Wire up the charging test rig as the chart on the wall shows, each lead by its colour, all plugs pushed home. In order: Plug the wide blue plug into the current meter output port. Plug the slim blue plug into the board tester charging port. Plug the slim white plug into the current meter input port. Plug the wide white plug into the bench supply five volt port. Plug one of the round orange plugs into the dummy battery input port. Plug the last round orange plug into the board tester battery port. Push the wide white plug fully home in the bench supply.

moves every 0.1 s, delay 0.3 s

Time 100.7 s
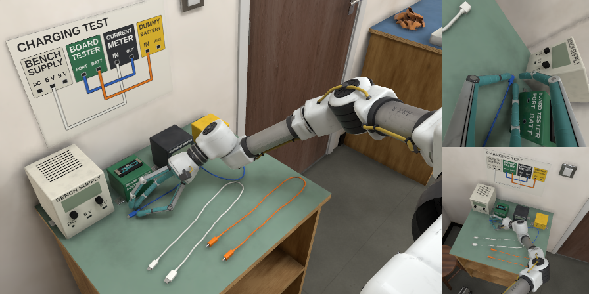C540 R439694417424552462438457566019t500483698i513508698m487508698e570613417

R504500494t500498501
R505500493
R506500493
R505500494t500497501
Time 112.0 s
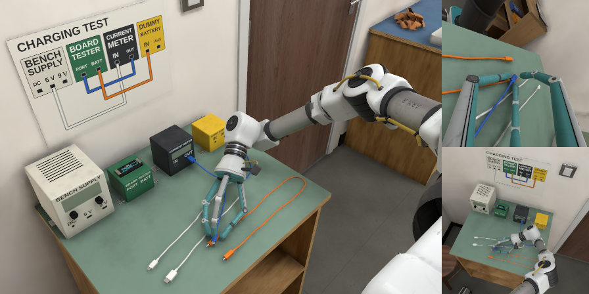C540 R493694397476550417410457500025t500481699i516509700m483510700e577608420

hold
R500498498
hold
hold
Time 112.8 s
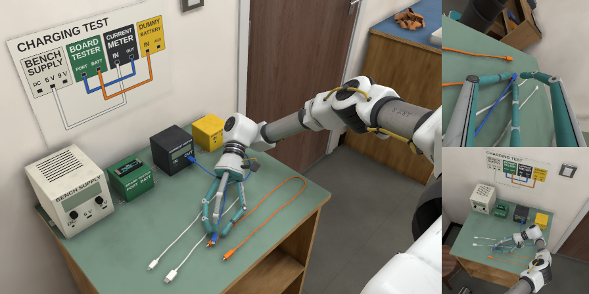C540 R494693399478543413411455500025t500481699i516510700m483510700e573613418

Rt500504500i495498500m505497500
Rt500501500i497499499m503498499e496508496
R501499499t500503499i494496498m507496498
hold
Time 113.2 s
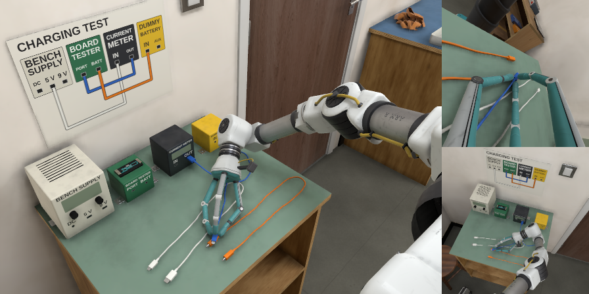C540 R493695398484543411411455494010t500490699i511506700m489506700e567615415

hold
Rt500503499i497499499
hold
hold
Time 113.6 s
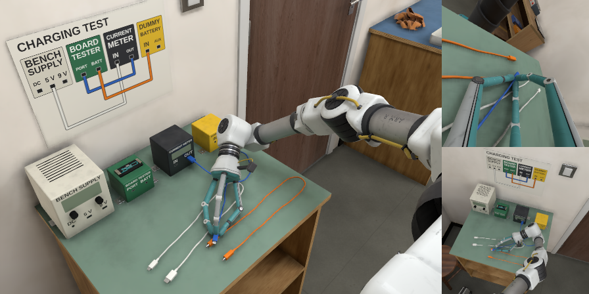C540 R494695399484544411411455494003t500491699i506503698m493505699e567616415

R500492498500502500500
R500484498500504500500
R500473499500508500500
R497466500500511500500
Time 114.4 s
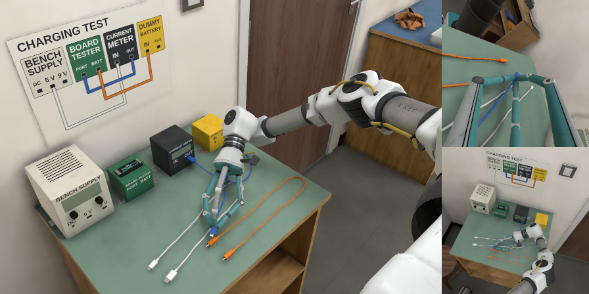C540 R492686399475544414411455503002t500491699i505503698m493505699e576610419

R474502508499523501500
R473503508499523502500
R473503508499523502500
R473503508499523502500
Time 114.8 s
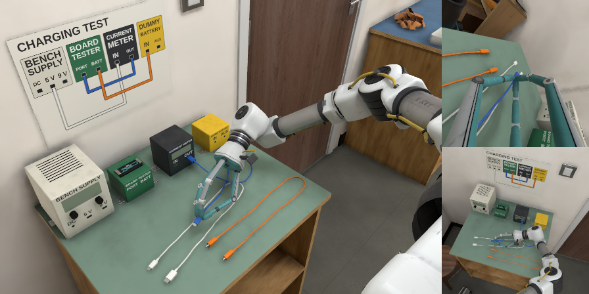C540 R483682402453542423415454527002t500491699i505503698m493505699e587607421

R473503507499523501500
R473503507499523501500
R473503507500523501500
R472503507500523502500
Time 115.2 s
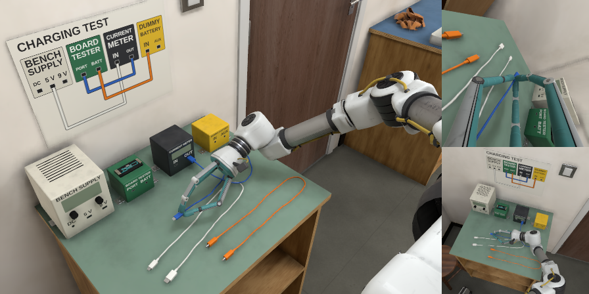C540 R472684407432540438427454550002t500491699i505503698m493505699e593611420

R472503507500523502500
R472503506499523502500
R475503504499523501500
R479502502500523501500
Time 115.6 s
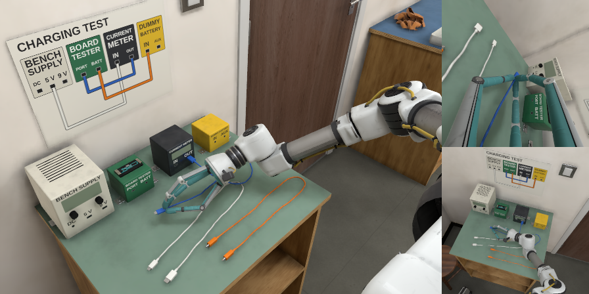C540 R461685411417538459444453569002t500491699i505503698m493505699e598615418

R486502499500523501500
R491502497501523502500
R496502496501523502500
R498501495501523502500
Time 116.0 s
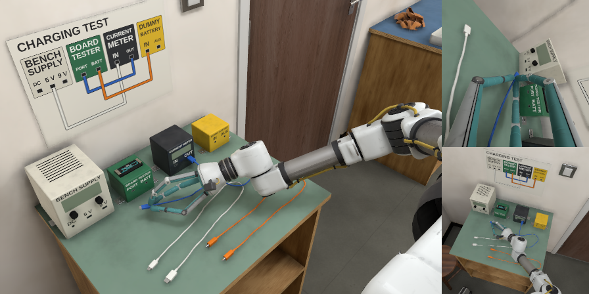C540 R451687414409537483466454582002t500491699i505503698m493505699e601625413

R499501495501524502500
R499501495501524502500
R499501495501524502500
R499501495501524502500e483546435
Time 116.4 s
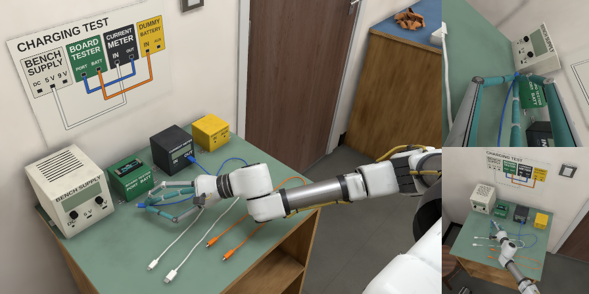C540 R449688415407536508490453588002t500491699i505503698m493505699e605644399

R498501495501524502500e477540434
R497501495502523502500
R497501494502523502500
R497501494501523502500
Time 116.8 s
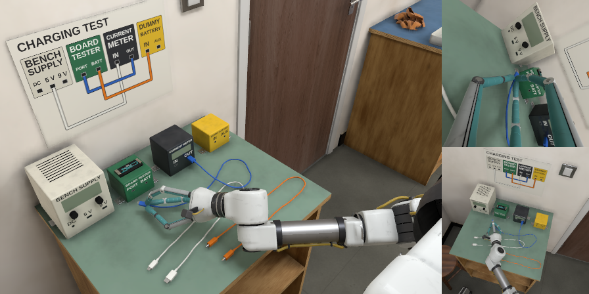C540 R450688415413534535516453587002t500491699i505503698m493505699e603663378

R498501495501520501500e467515448
R498500496501517501500e472508462
R498500497501512501500
R499500498500508501500
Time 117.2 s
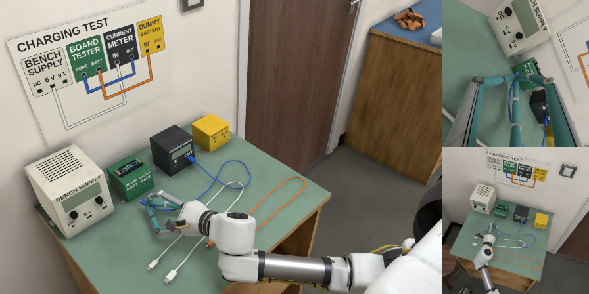C540 R450689415425532558540453578002t500491699i505503698m493505699e592674354

R499499498
R499498499501502500500
hold
hold
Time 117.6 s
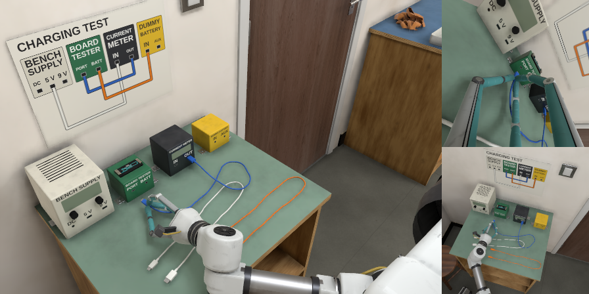C540 R450690416434532568551453572002t500491699i505503698m493505699e584676343

hold
R493499508494502505500
R486499516489503509500
R483499519490503509500
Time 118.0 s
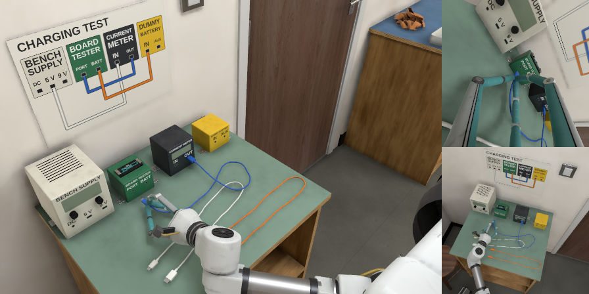C540 R450690416435531569552452571002t500491699i505503698m493505699e583676342

R485500515
R489499510
R493499507
R495500505e496498509
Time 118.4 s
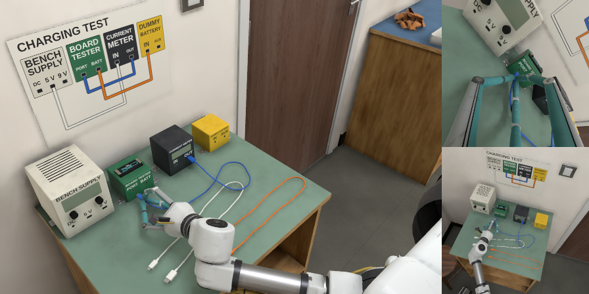C540 R445690421434533568558464573002t500491699i505503698m493505699e578676342

R496500504e497499508
R498501503
hold
hold
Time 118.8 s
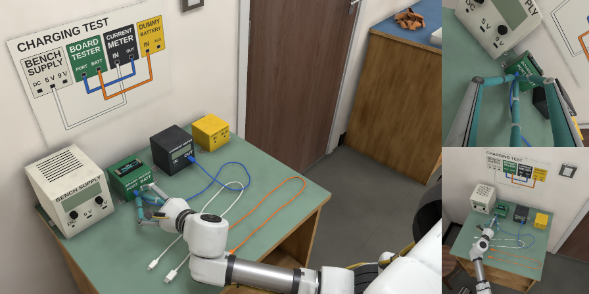C540 R443690424434532568558465573002t500491699i505503698m493505699e575675344

hold
hold
hold
R499497499500499500500
R499497499500498500500
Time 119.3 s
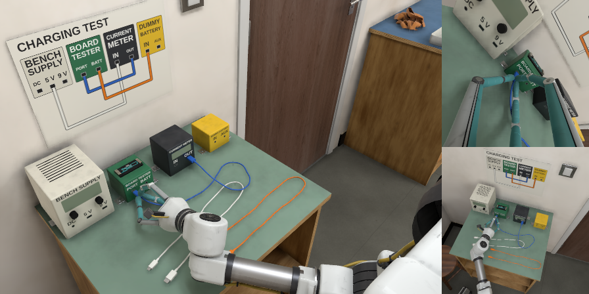C540 R442690425434532568558465574002t500491699i505503698m493505699e575675346

R498496500500498500500
R496497502
R495497503
R494497504t500504499i498498499m505496498
R493497505
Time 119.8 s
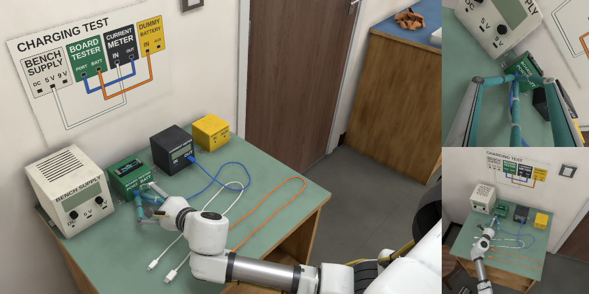C540 R442690424433533566557465575002t500491699i504503698m493505699e575675347

R493498506i497498499m506496498
R493499505
hold
hold
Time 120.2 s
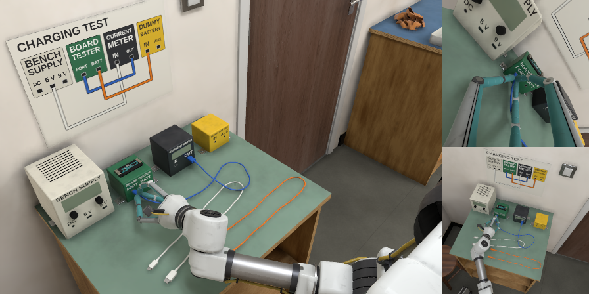C540 R442689425433533566556465575002t500492698i504503697m493505698e574674347

hold
hold
R498498501t500503499i499499500m505497499
R499498500t500497500i506503501m498501500
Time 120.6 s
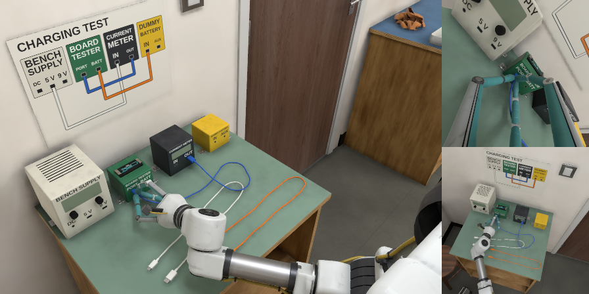C540 R441690426433533566556465575001t500491699i504502697m493504698e573674348

R500498499t500490501i513507502m491505501
R501498498t500488501i514508502m489507501
R503499496t500490501m491506501
R505498493t500496500m496502500
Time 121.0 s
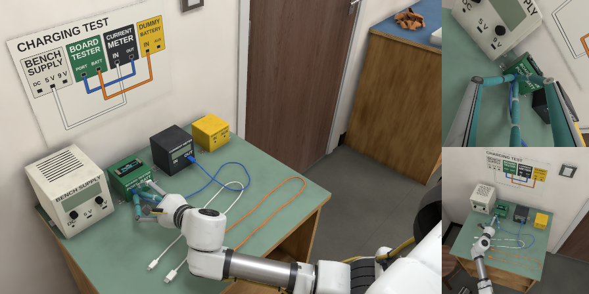C540 R441689426433533566556465575006t500489699i507504698m491504698e573674348

R509496489
R512493486500499500500t500501500
R515487484500496500500e524502504
R517481483501491499500
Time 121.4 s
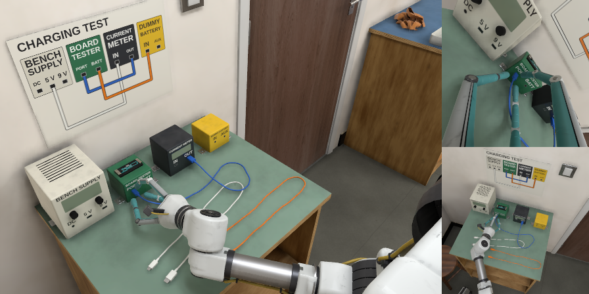C540 R442689425433533566556465575031t500478700i518510700m481511699e574674347

R519478483502486499500
R520479481503481499500
R519485482503478500500
R516491485503477501500e552479547
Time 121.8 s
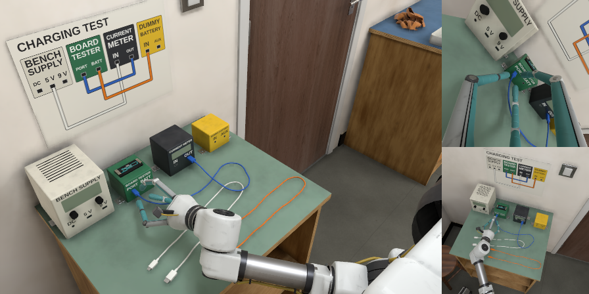C540 R447684419428533562551464578030t500479700i518511700m481511699e582675348

R512497488502477502500e546475548
R510499490502477502500e540471548
R510500490503477503500e535468548
R510500491503477503500e530464548
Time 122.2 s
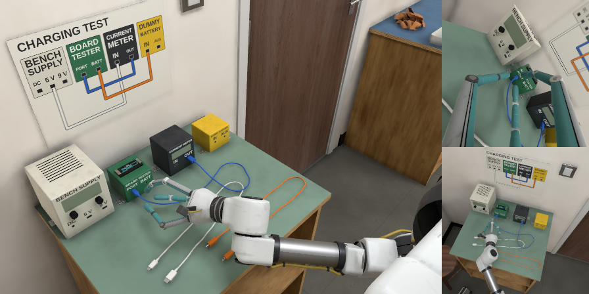C540 R453680412415530542529461587030t500479700i518511700m481511699e600671361

R510501491503477502500
R509500491503477502500
R509500491503477502500
R509500492503477502500
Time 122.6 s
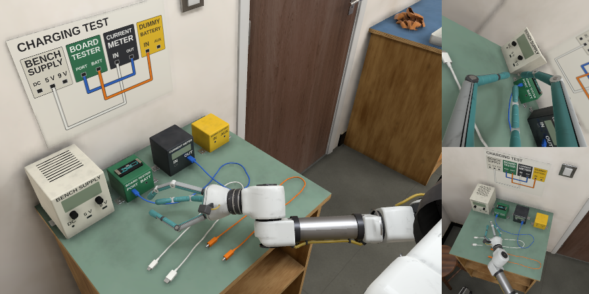C540 R456680408405526518506459591030t500479700i518511700m481511699e612661378

R509500492503477502500
R509500492503477502500
R509500491503477501500
R508499491503477500500
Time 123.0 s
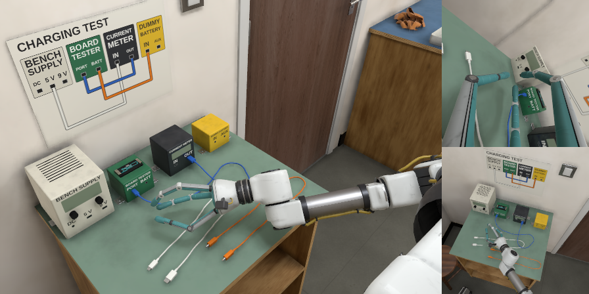C540 R459680403403523492482455587030t500479700i518511700m481511699e617647394

R507498491504478498500
R506498491505478496500
R506498491506479494500e475471522
R505498491506479492500e473472520
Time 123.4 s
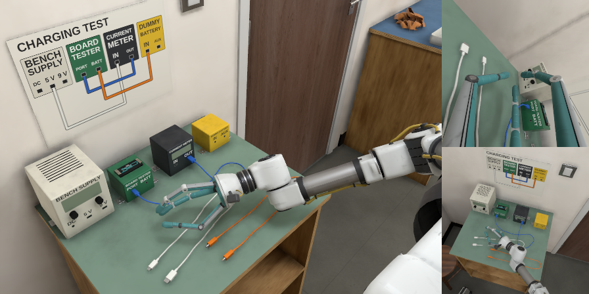C540 R462680398408522466460451578030t500479700i518511700m481511699e613634406

R505498490507479491500
R504497490507480490500
R504497490508480490500
R502499489508480490500
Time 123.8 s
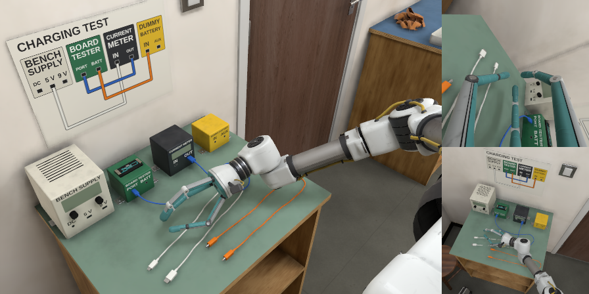C540 R465680394422531446438450561030t500479700i518511700m481511699e604623414

R495507486507481490500
R488517483506483491500
R482523481504488494500
R481523484503494497500
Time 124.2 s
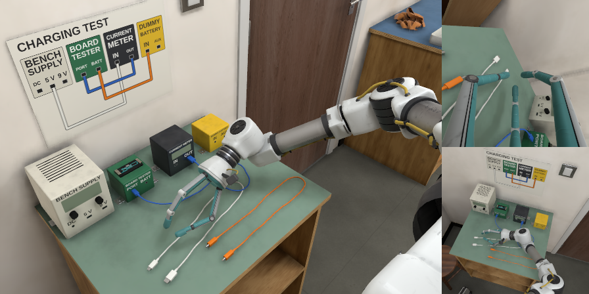C540 R468681390441545433421453539030t500479700i518511700m481511699e593613419

R486516489
R493508494
R498502497
hold
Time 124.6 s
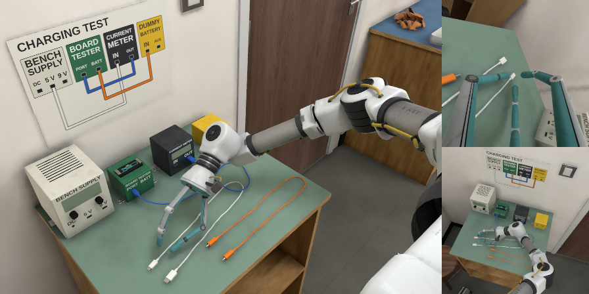C540 R463689384453552428413457526030t500479700i518511700m481511699e577613418

hold
hold
R495503493500499500500t500501500i499499500m501500500
R490507488t500507498i491495497m508496498
R488510485t500502500i498499500m501499500
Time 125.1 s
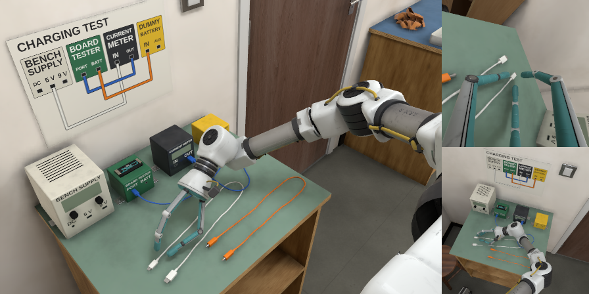C540 R462691383453552428413457525030t500479700i518511700m481511699e575615417

R489509487t500504499i495497499m504498499
R494508491t500498501i503502501m498501501
R496506494
R499504497i503502501
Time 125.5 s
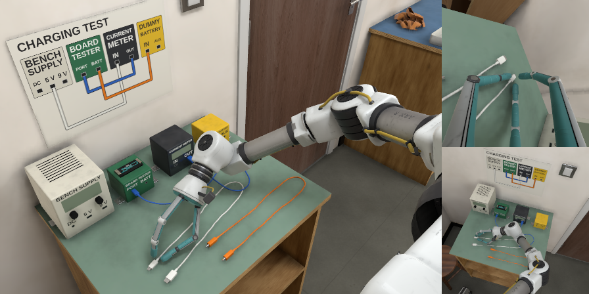C540 R459694380454552428413457525021t500482699i514508699m485509698e572616416

hold
R500501498
Rm499500501
hold
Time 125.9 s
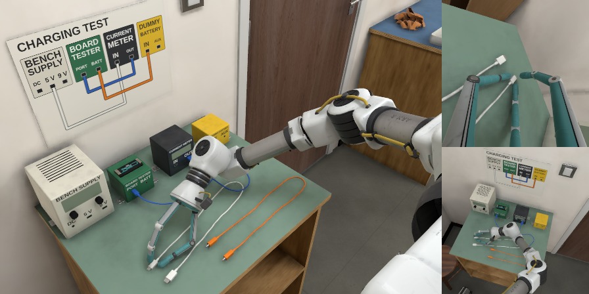C540 R457696378454552428413457525023t500482699i516509699m484509699e570618415

Rt500502501i498499500m501499501
Rt500504500i496497500m504497500
R500502498t500505500i496497500
Rt500504500i496498500m504496500
Rt500502499i497499499m502497499
Rm502497499
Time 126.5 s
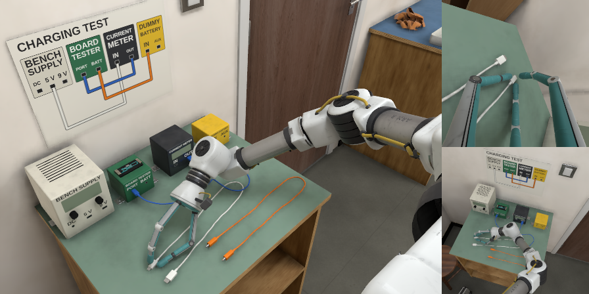C540 R457696378454552428413457525017t500486699i513507700m488508700e570618415

Rt500503499i497498499m504496498
R500500499
Rm503496499
hold
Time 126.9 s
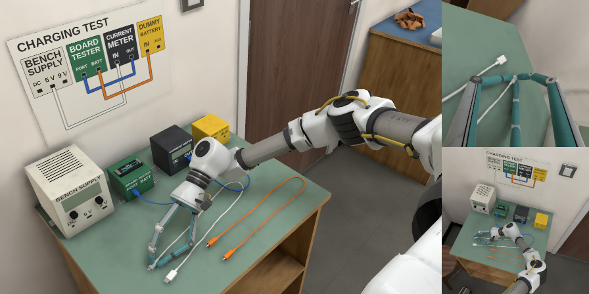C540 R457696378454552428413457525012t500488699i510506699m490508699e570619415

hold
R500501499
R500500499
R500490499
R502478501501499500500
R511466508501496500500
R523464517500493500500
R535476526500490500500
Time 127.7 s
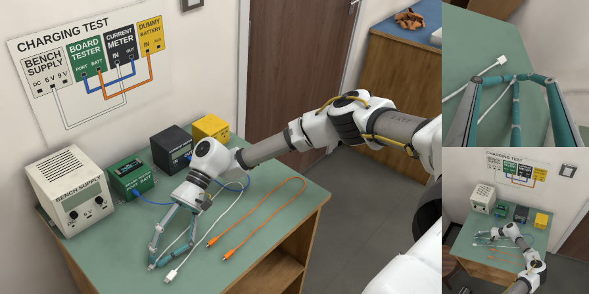C540 R457696378454552428413457525009t500489699i508504698m490508700e570618415

R543492531500488500500
R547503534500487500500
R546506534499486500500
R540506529500488499500
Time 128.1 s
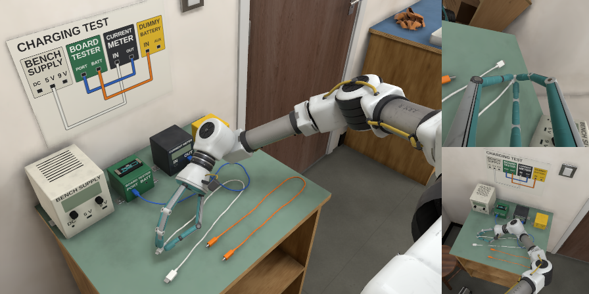C540 R464685383459552425412457518010t500488699i508504698m490508700e575611419

R531505522500490499500
R519503513
R509501505500497500500
R503499500
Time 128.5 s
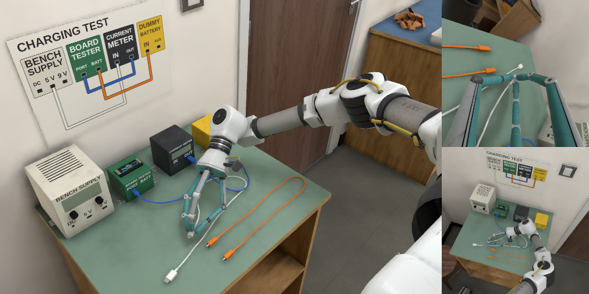C540 R481687396471552420410457505010t500488699i508504698m490508700e576611419

hold
hold
R494499494
R487499488
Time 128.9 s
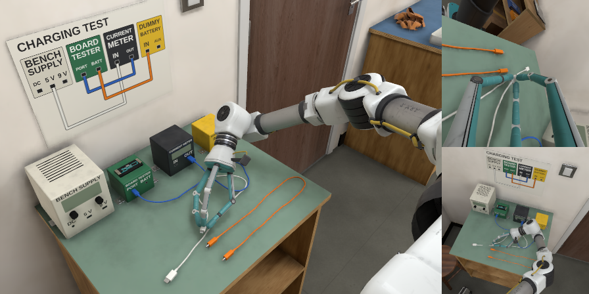C540 R486688400475552418410457500010t500488699i508504698m490508700e576611419

R479500480500499499500
R476500476
R476500476m503495499
R481500481501500500500
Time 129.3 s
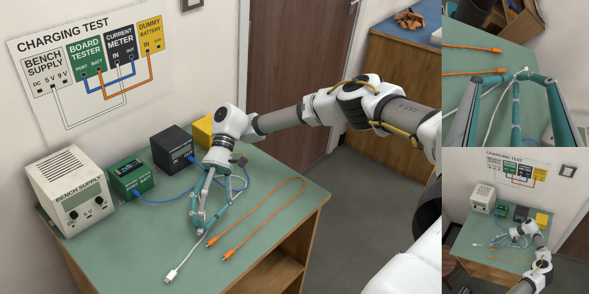C540 R484688397476552418410457500010t500488699i508504698m490508700e575611418

R488499487
hold
hold
R500499498
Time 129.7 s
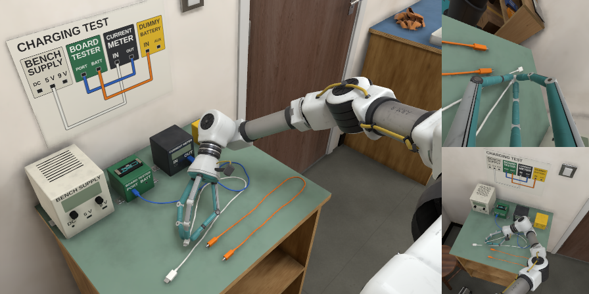C540 R476689390477552418409458499010t500488699i508504698m489507700e569612417

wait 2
R496501489500499500500
R492503478500497500500
R487505464500495500500
R485506458500495500500e483504494
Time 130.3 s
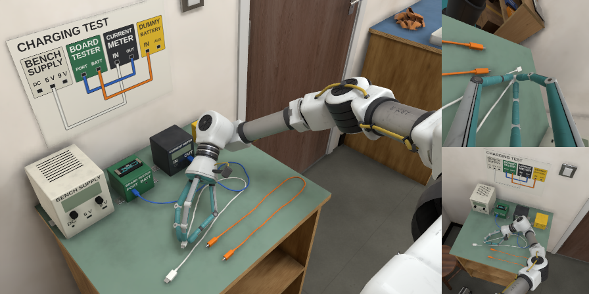C540 R475689389477553418409458499010t500488699i508504698m489507700e568612417

R487508463500496501500
R491509474500497501500
R496509486
R498507493
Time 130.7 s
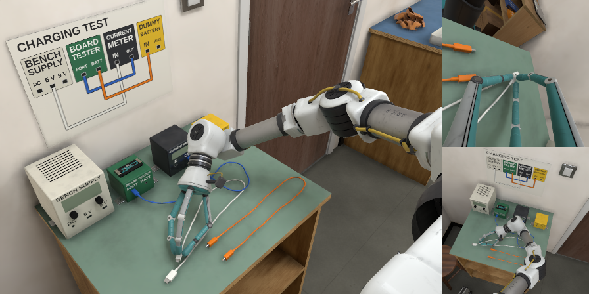C540 R472691379481552417410458494010t500488699i508504698m489507700e565614415

hold
hold
R500500499
hold
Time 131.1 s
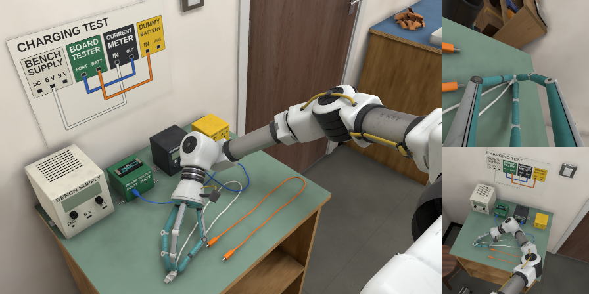C540 R470694372482552416410457492010t500488699i508504698m489507700e561616413

hold
hold
hold
R500500499
